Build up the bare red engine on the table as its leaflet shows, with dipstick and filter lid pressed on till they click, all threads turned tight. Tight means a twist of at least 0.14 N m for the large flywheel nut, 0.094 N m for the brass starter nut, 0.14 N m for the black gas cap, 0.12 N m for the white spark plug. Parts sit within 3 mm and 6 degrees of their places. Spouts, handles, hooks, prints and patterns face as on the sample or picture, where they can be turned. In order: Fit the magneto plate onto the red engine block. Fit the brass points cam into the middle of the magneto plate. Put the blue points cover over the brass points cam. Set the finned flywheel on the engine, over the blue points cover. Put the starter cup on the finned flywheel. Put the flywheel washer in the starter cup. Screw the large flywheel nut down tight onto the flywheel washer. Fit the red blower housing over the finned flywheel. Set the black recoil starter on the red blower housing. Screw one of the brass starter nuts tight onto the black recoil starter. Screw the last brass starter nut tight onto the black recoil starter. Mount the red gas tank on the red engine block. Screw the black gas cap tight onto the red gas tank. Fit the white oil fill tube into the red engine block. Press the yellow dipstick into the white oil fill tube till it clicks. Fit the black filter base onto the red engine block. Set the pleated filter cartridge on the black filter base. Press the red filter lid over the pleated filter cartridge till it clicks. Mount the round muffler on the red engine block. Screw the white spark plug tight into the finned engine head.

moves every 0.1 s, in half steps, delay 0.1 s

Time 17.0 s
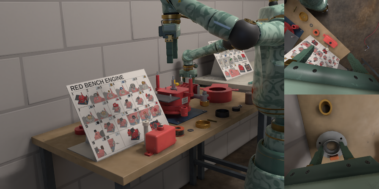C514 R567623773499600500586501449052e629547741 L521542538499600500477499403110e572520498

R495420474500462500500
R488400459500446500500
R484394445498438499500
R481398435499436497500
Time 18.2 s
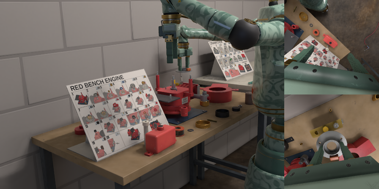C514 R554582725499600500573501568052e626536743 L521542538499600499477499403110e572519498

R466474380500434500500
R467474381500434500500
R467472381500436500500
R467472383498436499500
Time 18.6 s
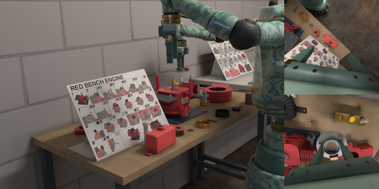C514 R547577699499600500532500595052e612535735 L521542538499600499477499403110e572519498

R467474383498434499500e429502433
R467474383500434500500e430504425
R467474381499436502500
R467474381499436502500
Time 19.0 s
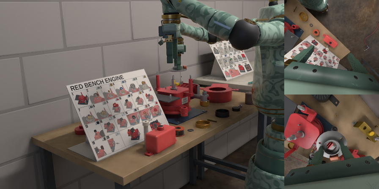C514 R539572673500600500482500598052e596535720 L521542538499600499477499403110e572519498

R469476384500436500500
R471482395500442500500e456502405
R475492412499452502500
R484506439499464502500
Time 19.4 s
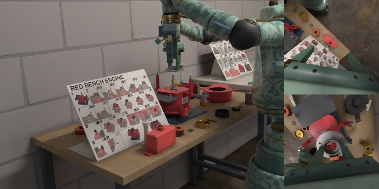C514 R533567649500600500441500580052e584533700 L521542538499600500477499403110e572519498

R492518469499476502500
R497518490499486502500
R500510500500494500500
hold
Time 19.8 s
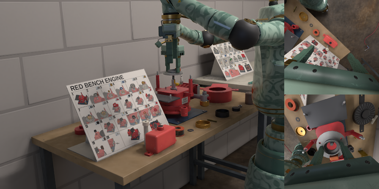C514 R531571643499600500428499569052e581537691 L521542538499600500477499403110e572519498

hold
R502498501
hold
hold
R502496501
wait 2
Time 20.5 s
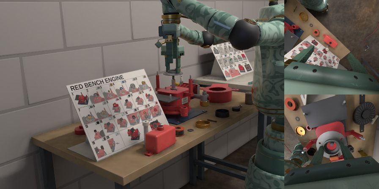C514 R531571643499600500428499569052e581537691 L521542538499600500477499403110e572519498

R502498501
hold
R502502501
R503518499
R503538499498500499500
R503554499e510550495
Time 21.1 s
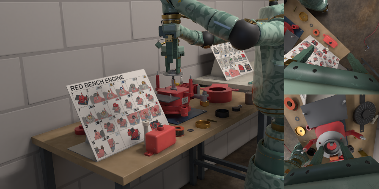C514 R531572643499600500428499570052e582538691 L521542538499600500477499403110e572519498

R502560501500502500500
R502548501
R501530498
R503514499499500502500
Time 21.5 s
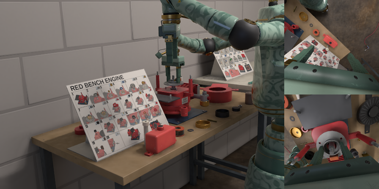C514 R531584643500600499429500570052e584548690 L521542538499600500477499403110e572520498

hold
hold
hold
R500498500
R500500500501500498500
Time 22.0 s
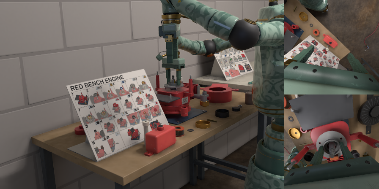C514 R531586643499600499429500570052e584550690 L521542538499600500477499403110e572520498

R500502500
R500506500
R500508500
R500510500
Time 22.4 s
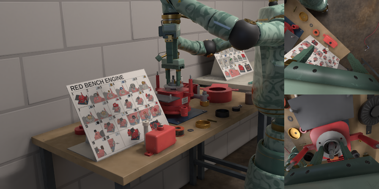C514 R531587643500600499429500570052e584550690 L521542538499600500477499403110e572520498

R502510501
R500498500
hold
hold
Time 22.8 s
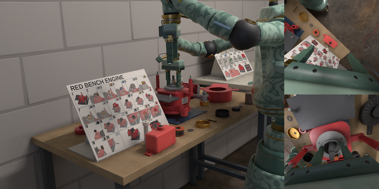C514 R531588643500600499428500570052e585550690 L521542538499600500477499403110e572520498

hold
hold
hold
R500494500
R500490500
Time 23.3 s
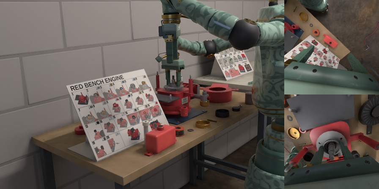C514 R531588643500600499428500570052e584550689 L521542538499600500477499403110e572520498

hold
R502496501
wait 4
R502500501
R503504499
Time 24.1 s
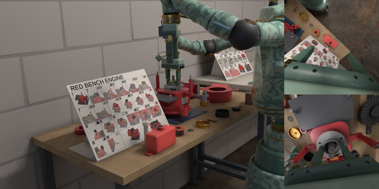C514 R531587643500600499429500570052e584549690 L521542538499600500477499403110e572520498

R503508499
R502510501
R500512500
R500498500
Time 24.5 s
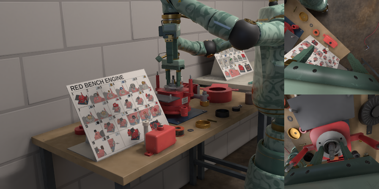C514 R531588643499600499428500570052e585550690 L521542538499600500477499403110e572520498

hold
hold
hold
hold
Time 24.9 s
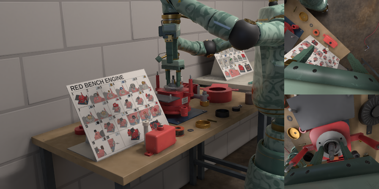C514 R531588643500600500428500570052e584550690 L521542538499600500477499403110e572520498

hold
R500494500
R500490500
hold
R502496501
hold
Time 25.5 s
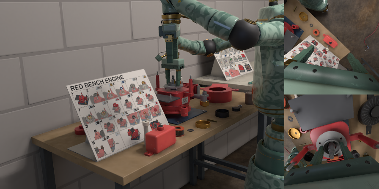C514 R531587643500600499429500570052e584549690 L521542538499600500477499403110e572520498

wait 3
R502500501
R502504501502502501500
R502508501
R503510499500500500500
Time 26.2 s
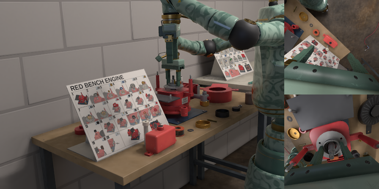C514 R531587643499600500429500571052e584549690 L521542538499600500477499403110e572520498

R502512501
R500498500
hold
hold
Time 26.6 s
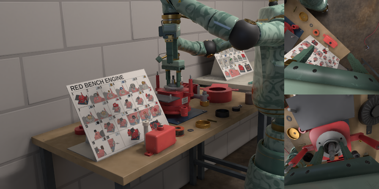C514 R531588643500600500429500570052e585550690 L521542538499600500477499403110e572520498

hold
hold
hold
R502500501
R502502501
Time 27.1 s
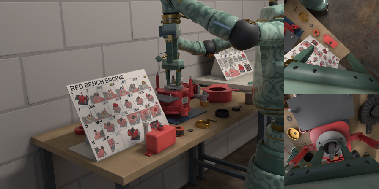C514 R531588643500600500429500571052e584549690 L521542538499600500477499403110e572520498

R502504501
R500506500
hold
hold
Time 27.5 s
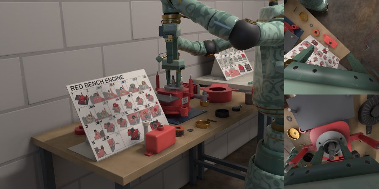C514 R531588643499600500429499570052e585550690 L521542538499600500477499403110e572520498

R502502501
hold
R502502501
R502504501
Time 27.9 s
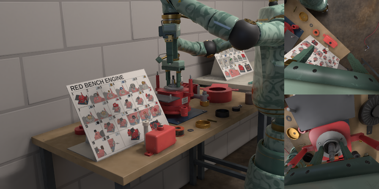C514 R531589643499600500429500570052e585550690 L521542538499600500477499403110e572520498

hold
R500502500
R500502500
R502502501
